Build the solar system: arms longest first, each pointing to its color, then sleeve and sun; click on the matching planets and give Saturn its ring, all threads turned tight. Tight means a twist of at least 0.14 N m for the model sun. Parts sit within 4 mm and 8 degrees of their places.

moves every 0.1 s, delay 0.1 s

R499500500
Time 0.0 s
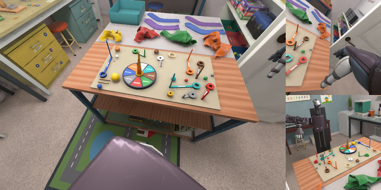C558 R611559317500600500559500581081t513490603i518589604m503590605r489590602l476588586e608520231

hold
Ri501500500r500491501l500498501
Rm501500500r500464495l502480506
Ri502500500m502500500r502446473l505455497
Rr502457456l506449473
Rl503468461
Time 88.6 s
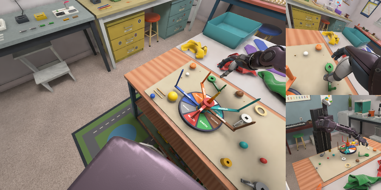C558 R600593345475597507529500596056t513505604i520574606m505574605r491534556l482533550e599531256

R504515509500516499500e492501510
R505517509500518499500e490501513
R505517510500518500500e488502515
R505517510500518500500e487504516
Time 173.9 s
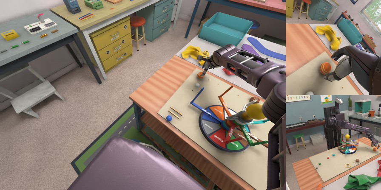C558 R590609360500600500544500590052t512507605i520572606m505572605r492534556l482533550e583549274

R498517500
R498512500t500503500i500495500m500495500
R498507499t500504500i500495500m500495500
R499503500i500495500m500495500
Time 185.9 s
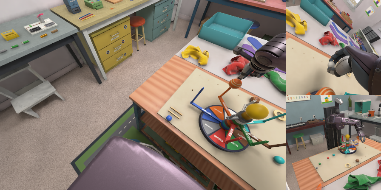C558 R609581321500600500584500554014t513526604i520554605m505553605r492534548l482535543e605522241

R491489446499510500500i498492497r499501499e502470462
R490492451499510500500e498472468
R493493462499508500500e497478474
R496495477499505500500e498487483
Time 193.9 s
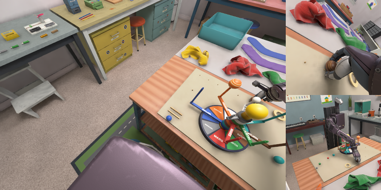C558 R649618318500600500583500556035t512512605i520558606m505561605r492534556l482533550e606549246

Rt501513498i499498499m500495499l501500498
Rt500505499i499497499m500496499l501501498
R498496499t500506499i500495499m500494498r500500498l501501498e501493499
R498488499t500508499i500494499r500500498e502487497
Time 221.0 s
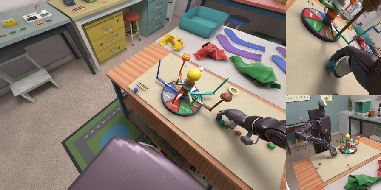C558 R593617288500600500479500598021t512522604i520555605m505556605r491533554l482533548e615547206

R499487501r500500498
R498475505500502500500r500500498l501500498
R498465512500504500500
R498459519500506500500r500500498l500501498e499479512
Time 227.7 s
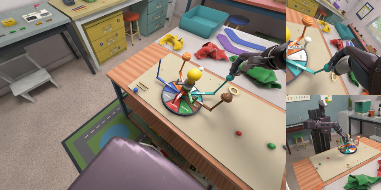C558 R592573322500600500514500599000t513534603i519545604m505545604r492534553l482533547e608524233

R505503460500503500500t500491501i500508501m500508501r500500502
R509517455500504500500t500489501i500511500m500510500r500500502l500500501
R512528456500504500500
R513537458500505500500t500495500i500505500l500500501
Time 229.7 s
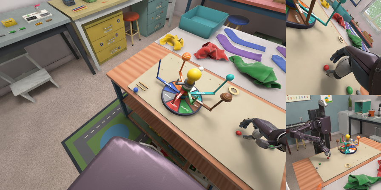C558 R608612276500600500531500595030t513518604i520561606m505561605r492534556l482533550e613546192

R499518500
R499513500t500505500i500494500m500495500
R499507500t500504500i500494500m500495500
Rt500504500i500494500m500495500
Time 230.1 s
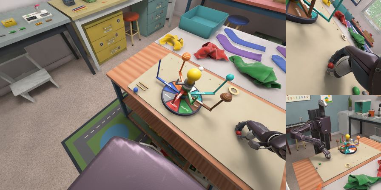C558 R608617276500600500531500595018t513523604i520554606m505555605r492534556l482533550e613548193

Ri500494500m500495500
Rt500499500i500498500m500499500
Rt501507498i499496498m500498498r500500499
Rt501514496i499494497m500495497r500500497l500500498
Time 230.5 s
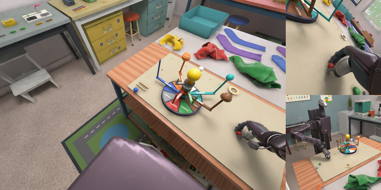C558 R608617276500600500531500595015t513523605i520550606m505552605r492534556l482533550e613548193

Rt502518494i498493497m500493497
Rl501500498
Rt502516495i498492498r500500498l501500498
Rt502515495r500500498
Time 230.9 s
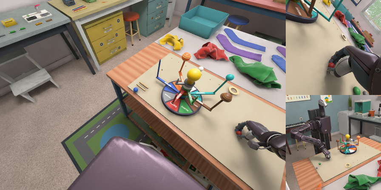C558 R608617276500600500531500595013t513526604i520551605m506552605r492534553l483533548e613548193

Ri499491497m499493497r500500498l500500498
R500501501
Rr500500498l500500498
hold
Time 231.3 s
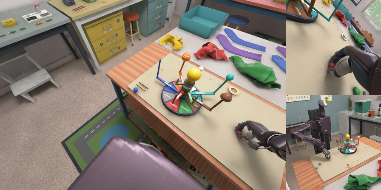C558 R608617276500600500531500595012t513526604i520550605m505552605r492534550l483533546e613548193

hold
R498491500r499501498l500501499
R496478501500499499500e499489494
R491464503500495499500
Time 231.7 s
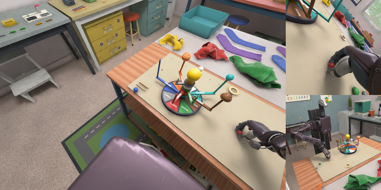C558 R608614276500600500531500595012t513526604i520550605m505552605r492534548l482534544e613547192

R484455505500491500500
R475452506500486500500r500501499l500501499
R470453507500483500500
R465455508500481500500e500481505
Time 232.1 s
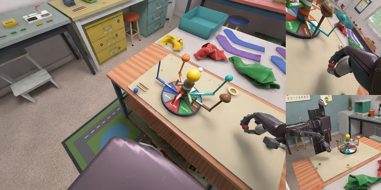C558 R599596278501600500514500599012t513526604i520550605m505552605r492535547l482534543e612541191

R463457509500480500500e500478510
R460461511500481500500
R457465512499481501500
R453472516499482501500
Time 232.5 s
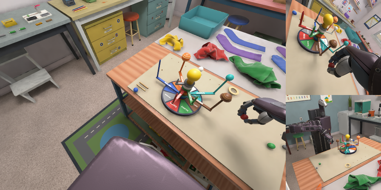C558 R584578282501600500486500599012t513526604i520550605m505552605r492535547l482535543e613532198

R451480519500483500500
R449490523500485500500e497477545
R448498526500487501500e494479551
R447503527500488501500e490483555
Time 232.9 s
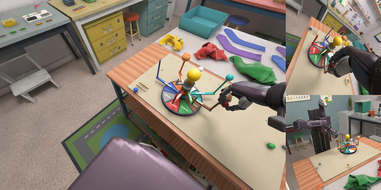C558 R564572291501600500465501594012t513526604i520550605m505552605r492535547l482535543e611523216

R447506526500489500500e487487555
R448507524500490500500e483490554
R450506522501491501500e481492549
R459505518501492501500
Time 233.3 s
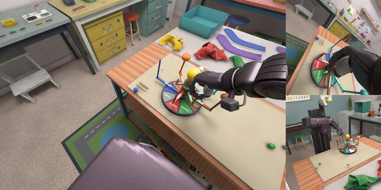C558 R543574301501600500452501588012t513526604i520550605m505552605r492535547l482535543e605518238

R469504513501494500500
R484503507
hold
R499501500
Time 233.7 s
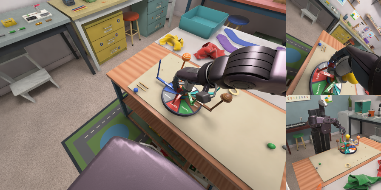C558 R535575304501600500448500585012t513526604i520550605m505552605r492535547l482535543e601518246

hold
hold
R498506499
R498511499499500501500
R498513499
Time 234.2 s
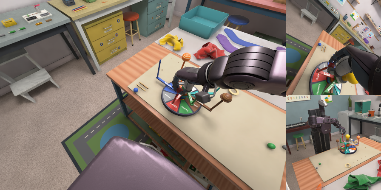C558 R535576304500600500448500585012t513526604i520550605m505552605r492535547l482535543e601519247

R499511500
R499508500
hold
hold
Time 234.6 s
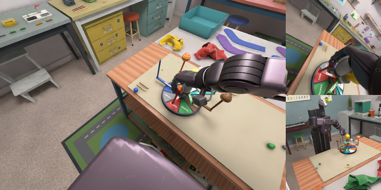C558 R535579304499600500448500585012t513526604i520549605m505551604r492535547l482535543e602521248

hold
R500496500
R500490500
R499491500
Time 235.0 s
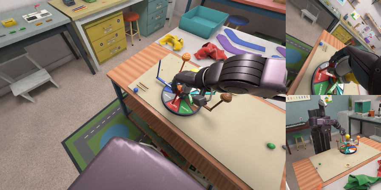C558 R535578304499600500448500585012t513526604i520549605m505552604r492535547l482535543e602520247

hold
hold
R499500500
hold
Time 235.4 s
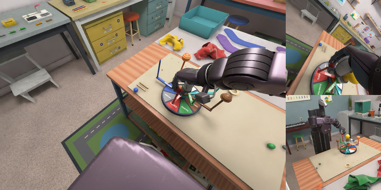C558 R535576304500600500448500585012t513526604i520549605m505552604r492535547l482535543e601519246

hold
R499506499
R499510499501500499500t501515495m500494498r500501500
R499511499
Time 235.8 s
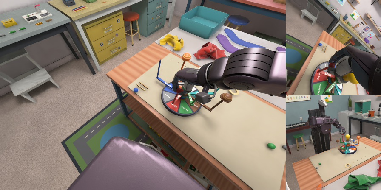C558 R535577304500600500448500585012t513526604i520549605m505552604r492535547l482535543e602520246

R498510499
hold
hold
hold
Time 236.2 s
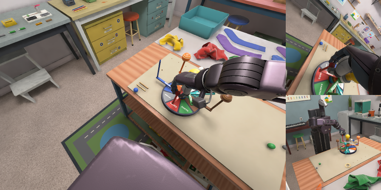C558 R535580303500600501448500585012t512526604i520549605m505552605r492536547l482535543e602521247

Rt501511497i498494498m500495499
Rt500504499i499498499m500498499
Rt500499500i500501500m500501500
Rt500497500i501503500m500503500
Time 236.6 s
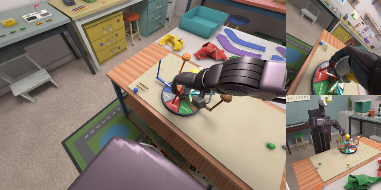C558 R535580303500600501448500585014t512525604i520550605m505552605r492536547l482535543e602521247

Rt500496500i500504500m500504500
Rt500497500i500503500
Rt500499500i500505500r500500501l500500501
Rr500499504l501498502
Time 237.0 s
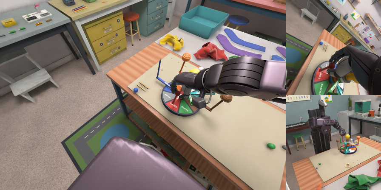C558 R535580303500600501448500585021t512522604i520554605m505556605r492536547l482535543e602521247

Rr500499503l500499504
R499496500m500501500r500498505l500499503
R499490500t501504500i499495500m500496500r500499505l500500505e498490496
R500488500e498487494
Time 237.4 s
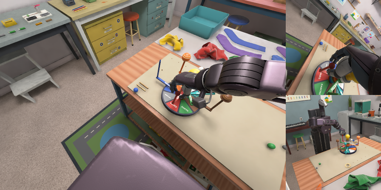C558 R535578303500600500448500585023t512522604i520557605m505557605r492534552l482533547e602520246

R499490500i500495500m500496500
R499495500t500503500i500495500m500495500
Ri500495500
R499502500t500503501i500495500m500495500
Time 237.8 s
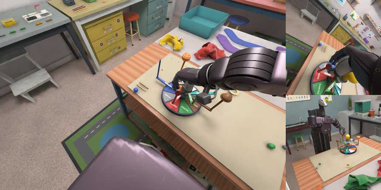C558 R535575303500600500448500585012t513526604i520551606m505551605r492534555l482533550e601518245

Rt500503501i500494500m500495500
R499503500t500504500i500494500m500495500
Rt500506500i500495500m500495500
R499506500t500506500m500496500
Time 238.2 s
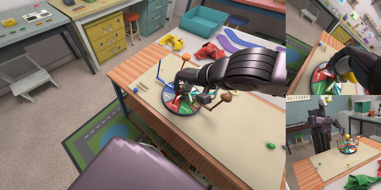C558 R535575303500600500448500585002t513530605i520544606m505545605r492534555l482533550e601518246

R499509500t500505500
R499511500t500505498i499497499m500498499
R499513499t502521490i497490495m499491495r500500499l500500499
R499515499t504530484i494483492m499487493r500500497l500500498
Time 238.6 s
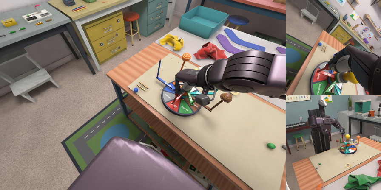C558 R535577304500600501448499585000t513533605i520541605m505541604r492534555l482533550e602519246

R500516500t503524489i496487494m500491496
R500516502t503516493i496489495m501496498l501500498
Rt502509497i497494498m500499500r500500498l501500498
Rt502506498i499496498m500501501r500500499
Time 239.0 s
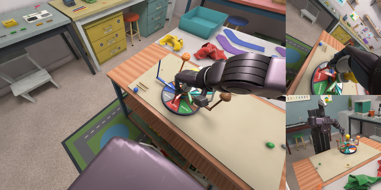C558 R535577304500600502447499585000t512536604i519539605m505537602r492534552l482533548e602520248

hold
hold
Rr500500501l500500501
R502510503
R502500503
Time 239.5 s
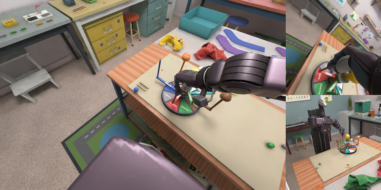C558 R535577304501600501448499585000t512535604i520538604m504536602r492534552l482533547e602520248

R499493505t501506499i499499500m500503502r500500501
R495489506t500500499i501505501m501507502r500500502l500500501
R485492511t500491500i501511501m501514501
R473500519t500487500i500515500m501516501r500500502l500500501e479492527
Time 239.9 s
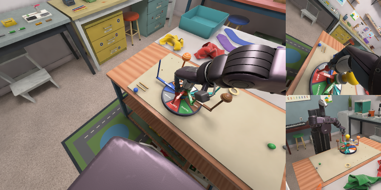C558 R533574305500600500448500585000t512534604i520543606m505544604r492534554l482533548e599517248

R464511527t500489501i500511500m500511501l500500501e472498538
R460521530t500488501i500515500m500512501l500500501e468506543
R460529528t500491500l500500501e468515542
R462535525t500491500i500510500m500509500e468522539
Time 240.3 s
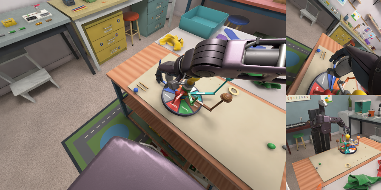C558 R518580316501600500448500585028t512519605i520559605m505560605r492534555l482533549e587520264

R463538524e466525536
R463539524e467529532
R463538524e469542529
R463538523e473557524
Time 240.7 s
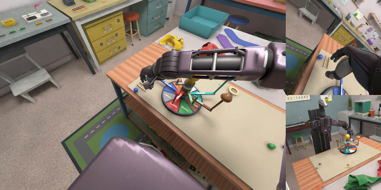C558 R504595326501600500448500585038t512514604i520565605m505565605r492534555l482533550e574532278

R467535521501499500500e475556518
R475528516e479544510
R483519510e483530506
R492509504e493513502
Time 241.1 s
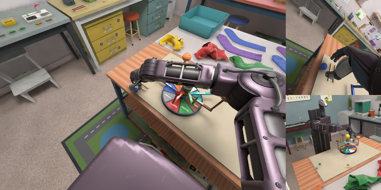C558 R493606333501600500447500585038t512514604i520565605m505565605r492534555l482533550e565551283

R498504501
hold
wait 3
R500502499
hold
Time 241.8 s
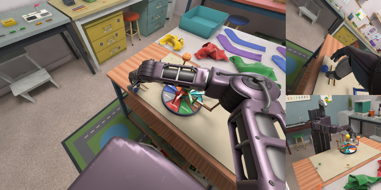C558 R493607333501600501447500585038t512514604i520565605m505565605r492534555l482533550e565552283

hold
hold
R500508499e500510499
R500515499499501501500e501521497
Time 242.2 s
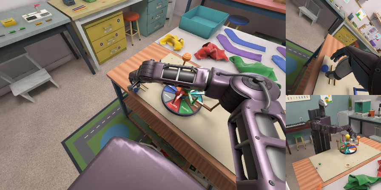C558 R493608333501600501447500585038t512514604i520565605m505565605r492534555l482533550e565553283

R500520500e500527496
R500520500t500506500i500494500m500495500e499528495
R500518499e499523495
R500513499t500506500i500494500m500495500e499516496
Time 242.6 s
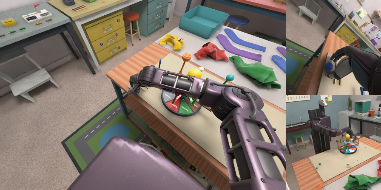C558 R493615333500600500447500585031t512518605i520560606m505562605r492534555l482533550e565565281

R500507500t500505500i500494500m500495500
Rt500504500i500494500m500495500
Rt500504500i500494500m500495500
Rt500499500i499499500m500495500
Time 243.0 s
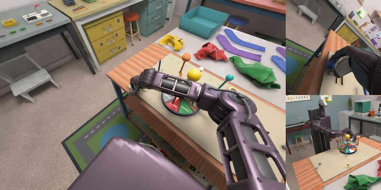C558 R493617333500600500448500585022t512521605i521555606m505556605r492534555l482533550e564567281

Rt501502499i499497499m500499499
Rt501509498i499495499m500498499
Rt501516496i499492498m500496498r500500497l500500498
Rt501516496m500494498l501500498
